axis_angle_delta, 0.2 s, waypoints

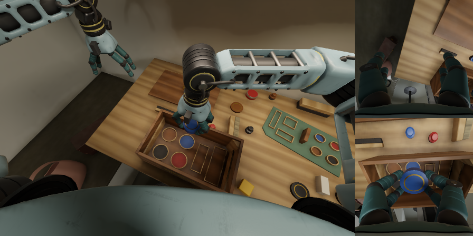R 332 -23 947, 0 -2 -100, -37 -93 2, 39, tips 19 -27 130, 19 28 131, -19 28 131, -19 -27 131. L 512 271 995, 0 0 -100, 0 -100 0, 112, tips 19 66 131, 19 -66 131, -19 -66 131, -19 66 131. Base. Camera 120 7 1346, 50 4 -87, 8 -100 0

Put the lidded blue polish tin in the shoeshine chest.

right position: -1.2 0.9 -1.4; rotation: 0.19 0.22 0.96 2.3; gripper: 2.5; thumb: -0.1 2.5 -0.9; index: 0.1 -3.9 -1.9; middle: 0.1 -3.9 -1.8; ring: 0.1 3.8 -1.8
left position: 0.0 -0.1 0.0; rotation: 0.76 0.64 0.10 0.2
base: 0.0 0.0 0.0
